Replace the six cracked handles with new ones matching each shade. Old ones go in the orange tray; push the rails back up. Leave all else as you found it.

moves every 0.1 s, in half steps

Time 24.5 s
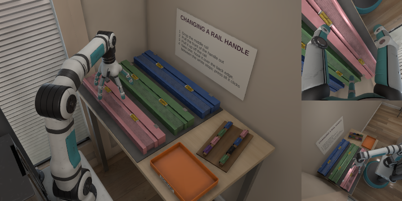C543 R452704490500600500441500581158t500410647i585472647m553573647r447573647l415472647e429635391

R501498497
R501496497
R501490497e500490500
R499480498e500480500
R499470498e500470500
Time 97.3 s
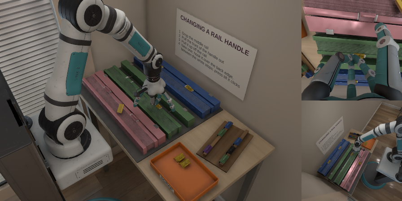C543 R503716471503600503519496598000t500496644i589471645m507503646r496504647l410471645e454578421

R545500401497470499500
R546502403497470499500t500524479i496501502m482482480r518478477l506502503
R548502402497470499500t500519485i494502503m485486485r515482483l507503503
R548502402497470499500t500513490i493502503m489491490r512487488l507503503
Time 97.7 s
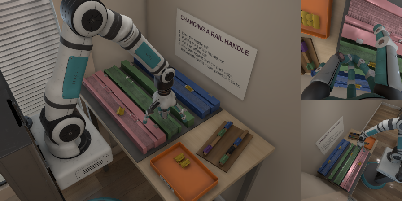C543 R513717450502600503497497600000t500496643i585472647m507504646r495504647l415472647e457577413

R548502402497472499500t500507494i494502502m492495493r508492492l507503503
R546504403497472499500t500500498m496500497r504497496l507502502
R546506403497470499500t500496501i501500499m498503500r502500499l499500500
R548508402497470499500t500497501i510497496r502500499l490496496
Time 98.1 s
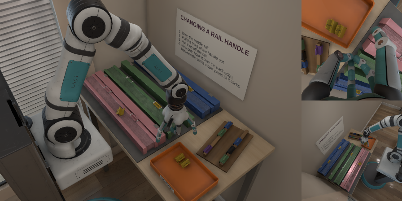C543 R524718429501600502475498597000t500493644i582473648m508506645r495506647l420474649e461577406

R549508403496470501500t500492503i532490480m500505502r501502502l466489480
R547510404496470501500t500497502m498502502r503500503
R546512405498470501500m497501501
R543516412498472501500m496498501
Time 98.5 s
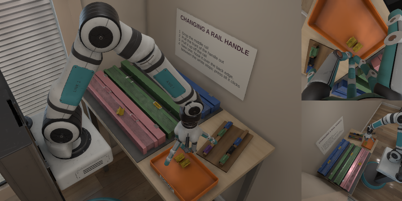C543 R534721409500600501454499589005t500489646i611464630m507509648r494508652l389464630e469580399

R536516424497472499500t500502500m495496501
R526516445497476499500t500503500m495496501
R516512466497484499500
R506506484499492498500t500503500
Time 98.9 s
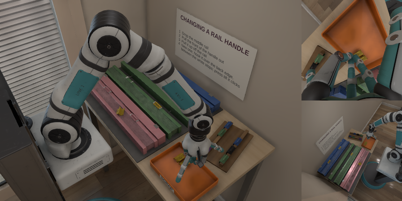C543 R540724398499600500441500581001t500492646i612464629m506507651r494507651l387464629e475583395

Rt500503500
R497498499500500500500t500501500r504499498
Rt500512492i499500501m488487491r513487490l503501502
Rt500524480i497501503m480476480r520476479l506502505
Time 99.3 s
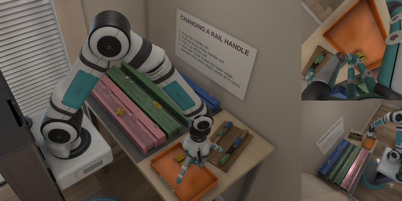C543 R540724398499600500441500581000t500495645i612464629m506504650r494504650l389464630e475583394

Rt500527476i494502505m478473475r522474475l506502505
Rt500520484i494502505m482480482r519480482l506502505
R496498501t500513490i494502505m486486488r515486488l506502505
Rt500507495i494502505m490491493r511492493l506502504
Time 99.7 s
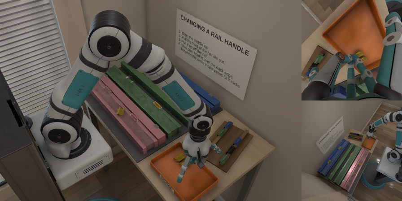C543 R539724398499600500441500581000t500497643i606465634m506504650r494503650l395466636e475583395

Rt500500499i494502504m494497497r507497498l506502504
Rt500497500i494502504m496500499r504501499l506502504
Rt500497500i494502504m496500499l506502504
hold
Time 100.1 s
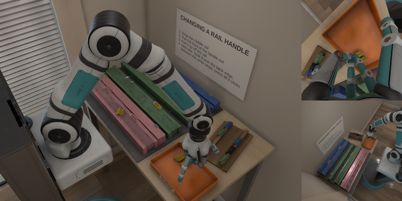C543 R539724399499600500441500581000t500493644i599468639m507504650r494504650l402468640e475583395

Rt500501500i494502504m496501500r503503500l506502504
Rt500509498i482507510m502509503r499509503l514506508
Rt500520493i454518516m503511503r496512504l543518515
Rt500526488i444522513m506514504r490521506l554523513
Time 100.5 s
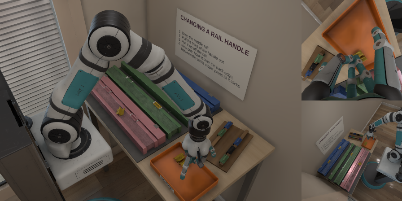C543 R539724399499600500441500581002t500502643i572479653m507511653r493511653l427479653e475583395

Rt500524486i449520507m509516504r492517505l551522507
Rt500517489r493513503
Rt500509493i484506499
Rt500501499i492503498m503505501r497505501l507502498
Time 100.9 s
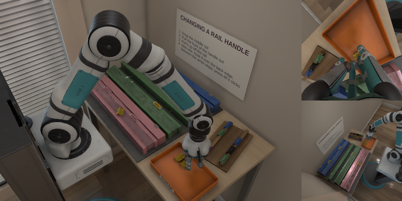C543 R539724399499600500441500581034t500522631i531494657m513521656r486525656l467496657e475583395

Rt500493505i488502492m501501494r502496494l511501492
Rt500487510i491500475m501500477r502494476l510498475
Rt500483512i494498460m501500459r499496459l507496460
Rt500491506i505495460m506507460r496502459l496494461
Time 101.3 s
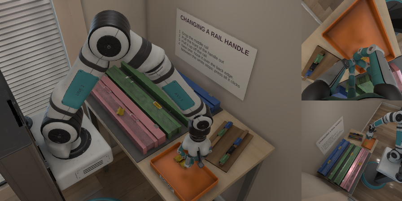C543 R539724399499600500441500581017t500508641i516496625m512517627r488517627l483495625e475583395

Rt500493504i508496478m504507477r497504474l492496478
Rt500493504m504505490r496505492l494498493
Ri504499497r497504497l496499497
Rt500496502m501500497l498499497
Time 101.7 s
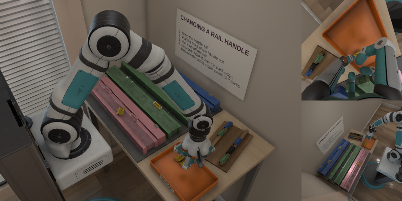C543 R539724399499600500441500581021t500500646i524492610m516523610r484522610l475492610e475583395

Rt500516483i492503502m500500498l508502502
Rt500521478i492502503r500500499l508502503
Rt500519478i492502502l508503502
Rt500512479i496501504m500499500l504502504
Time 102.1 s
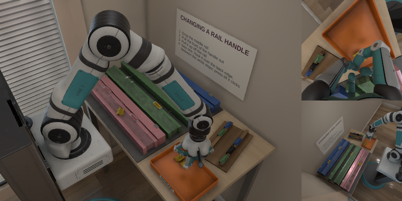C543 R539724399499600500441500581035t500521623i517494612m516523609r484523609l482494612e475583395

Rt500508481i498501505l502501505
Rt500505481i499500505l501500505
Rt500502487i501500506l499500506
Ri502500506l499499506
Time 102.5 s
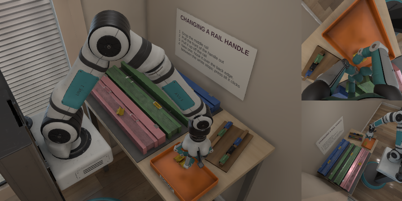C543 R539724399499600500441500581039t500528602i517494619m516522609r484522609l483495620e475583395

Ri502500506l498499506
Ri502499506l498499506
Ri502499506l497499506
Ri503499506l497499506
Ri503499506l497499506
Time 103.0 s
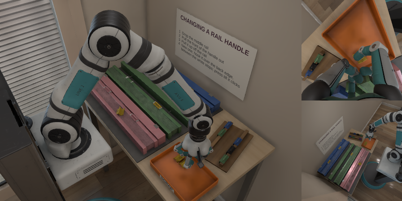C543 R539724399499600500441500581039t500528600i520494628m516522609r484522609l480493628e475583395

R488494510500496500500i503499506l497499506
R470488527500490500500i504499506l496499505
R450482545500484500500i504499505l496499505
R434482560500480500500i505498505l496499505
